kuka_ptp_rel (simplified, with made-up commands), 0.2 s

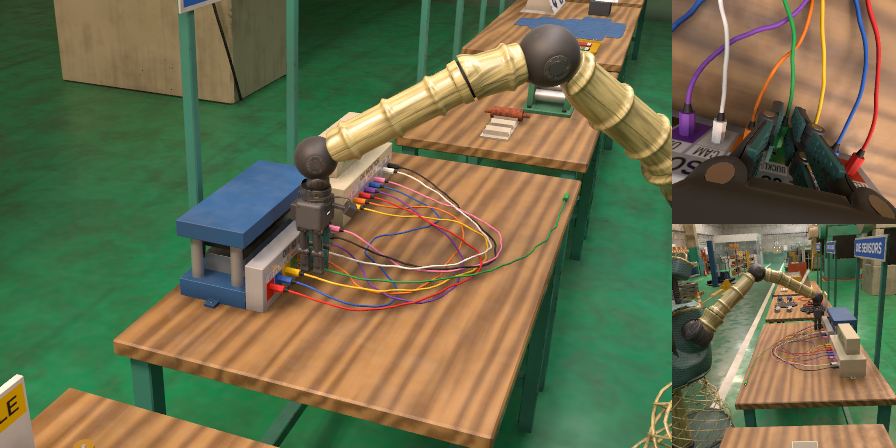R joints 131 4 -17 73 12 -60 21, 893 -408 906, 0 0 -100, 66 75 0, 13. Torso joints 485. Base. Camera 1402 1055 1715, -32 -85 -42, -94 35 2

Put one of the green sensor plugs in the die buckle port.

PTP_REL {A1 -0.72, A2 0.42, A3 -0.09, A4 -1.54, A5 -0.12, A6 -0.75, A7 -0.03}
GRIP(0.0)
